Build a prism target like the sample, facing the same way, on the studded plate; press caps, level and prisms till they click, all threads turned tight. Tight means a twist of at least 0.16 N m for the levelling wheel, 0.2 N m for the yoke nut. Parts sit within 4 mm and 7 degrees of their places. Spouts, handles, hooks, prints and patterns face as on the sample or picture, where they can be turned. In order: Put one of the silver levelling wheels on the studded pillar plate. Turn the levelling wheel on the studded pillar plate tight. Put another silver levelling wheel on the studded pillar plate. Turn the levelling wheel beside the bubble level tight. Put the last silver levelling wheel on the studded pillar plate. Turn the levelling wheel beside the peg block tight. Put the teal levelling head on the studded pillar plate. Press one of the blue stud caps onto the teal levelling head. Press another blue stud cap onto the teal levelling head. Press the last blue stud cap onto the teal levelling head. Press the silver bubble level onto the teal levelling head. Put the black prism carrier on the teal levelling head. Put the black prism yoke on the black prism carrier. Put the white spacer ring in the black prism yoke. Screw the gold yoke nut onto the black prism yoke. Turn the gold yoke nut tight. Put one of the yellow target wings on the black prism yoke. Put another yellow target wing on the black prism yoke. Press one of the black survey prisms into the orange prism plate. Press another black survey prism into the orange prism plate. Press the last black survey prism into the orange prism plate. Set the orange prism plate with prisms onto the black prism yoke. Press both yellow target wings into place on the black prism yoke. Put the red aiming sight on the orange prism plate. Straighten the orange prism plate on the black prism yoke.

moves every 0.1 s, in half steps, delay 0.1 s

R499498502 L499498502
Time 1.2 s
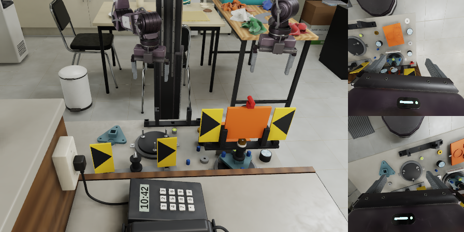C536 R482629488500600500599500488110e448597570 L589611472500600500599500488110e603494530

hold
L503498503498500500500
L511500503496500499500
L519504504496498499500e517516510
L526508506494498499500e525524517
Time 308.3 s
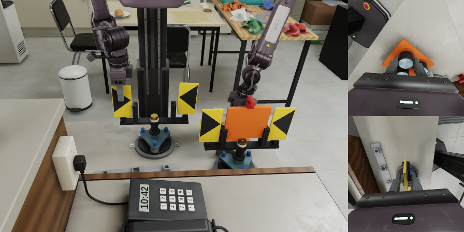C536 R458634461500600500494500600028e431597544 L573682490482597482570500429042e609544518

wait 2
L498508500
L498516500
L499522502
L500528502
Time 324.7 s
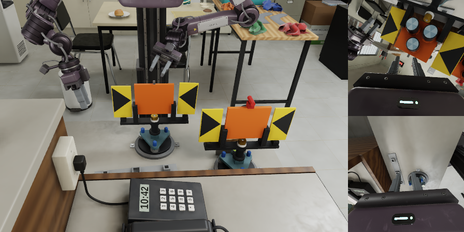C536 R429636451527595484496518598028e375579524 L489616479466525409590537476034e583581553

R575418527525494467500e463446441 L545472491502562489500
R579420530517496477500e478458452 L546480487502560481500
R580426534e488466449 L542486488504556474500
R574448533e496476451 L538490489505552468500
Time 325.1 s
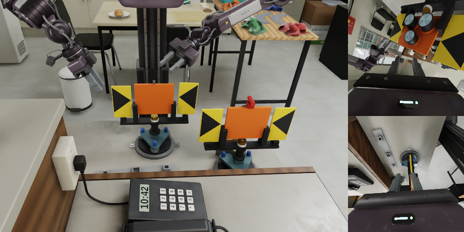C536 R444619456548588502494501600028e366567511 L497611477433530432574530440034e607553538

R559498529501500498500e502488467 L536494485507550461500
R537544518e503496485 L533498482508548457500
R518562506e499496494 L530502480508546455500
R504560499e499500502 L530504480510544456500
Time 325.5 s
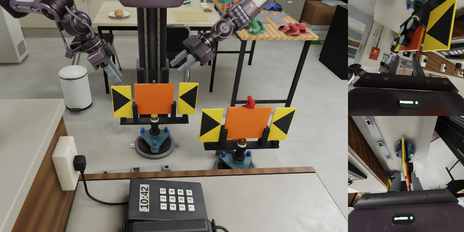C536 R457616461549587503494500600028e366563504 L505610474424550459556518419034e613532533

R498546499 L532506480510546458500
R499530502 L534510477507548459500
R500514502 L531520476495548462500
L525534477487542470500
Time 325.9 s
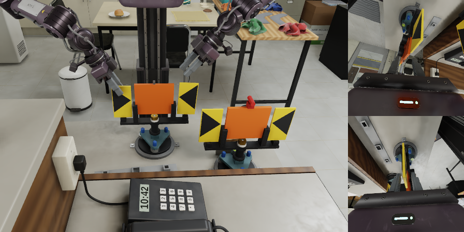C536 R458628461550587503494500600028e366564504 L513611468438578491525508403034e611540523

L514554490490524486500
L502560501
L499550504
L499532502
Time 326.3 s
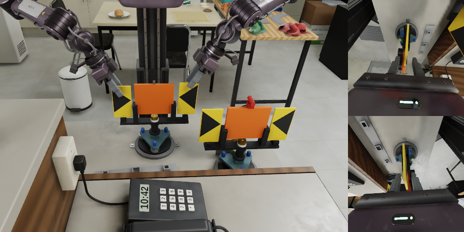C536 R458629461550587503494500600028e366564505 L517620464447585497506500400034e607548516

L500516502500500498500
hold
hold
L499498502
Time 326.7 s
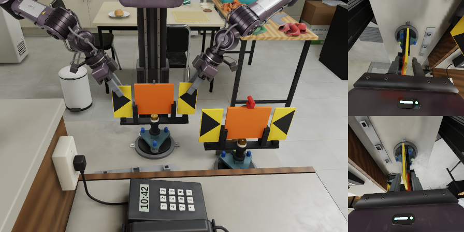C536 R458629461550587503494500600028e366564505 L517627465448585497506500400034e607550516

hold
hold
L499498502
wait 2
R499500502500500500472 L499498502498500500466
hold
